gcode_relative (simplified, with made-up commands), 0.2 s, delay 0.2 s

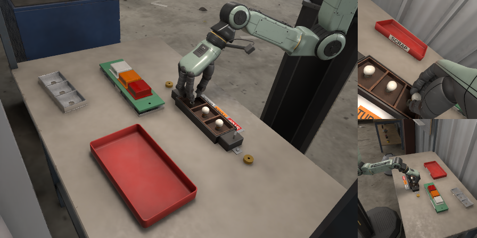R 436 -201 56, 0 0 -100, 97 -26 0, 11, tips 19 40 148, 31 70 150, 8 72 150, -13 49 70. Base. Camera 1071 214 597, -61 -44 -65, -65 75 10

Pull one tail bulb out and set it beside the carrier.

G91 G1 X0.0 Y0.0 Z0.6 A0.0 B0.0 C0.0 S0.4
M100 (thumb) -0.2 -1.7 0.9
M100 (index) 0.3 0.9 0.5
M100 (ring) 0.0 1.9 -0.7
